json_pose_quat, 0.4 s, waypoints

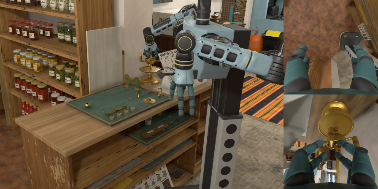R 147 -708 219, -23 -56 -79, 93 -37 -1, 34, tips 19 -26 131, 19 25 131, -19 18 129, -19 -18 129. L 263 428 335, 0 0 -100, 0 -100 0, 112, tips 19 66 131, 19 -66 131, -19 -66 131, -19 66 131. Base. Camera 552 1350 751, -15 -92 -37, -99 16 1
{"right": {"position": [0.147, -0.708, 0.219], "rotation": [0.177, 0.784, 0.530, -0.269], "gripper": 0.034, "thumb": [0.019, -0.026, 0.131], "index": [0.019, 0.025, 0.131], "middle": [-0.019, 0.018, 0.129], "ring": [-0.019, -0.018, 0.129]}, "left": {"position": [0.263, 0.428, 0.335], "rotation": [0.000, -1.000, 0.000, 0.001], "gripper": 0.112, "thumb": [0.019, 0.066, 0.131], "index": [0.019, -0.066, 0.131], "middle": [-0.019, -0.066, 0.131], "ring": [-0.019, 0.066, 0.131]}, "base": [0.000, 0.000, 0.000]}

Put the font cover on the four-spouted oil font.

{"right": {"position": [0.160, -0.686, 0.260], "gripper": 0.048, "thumb": [0.019, -0.032, 0.131], "index": [0.019, 0.033, 0.131], "middle": [-0.019, 0.031, 0.131], "ring": [-0.019, -0.031, 0.131]}, "left": {"position": [0.262, 0.428, 0.336]}}
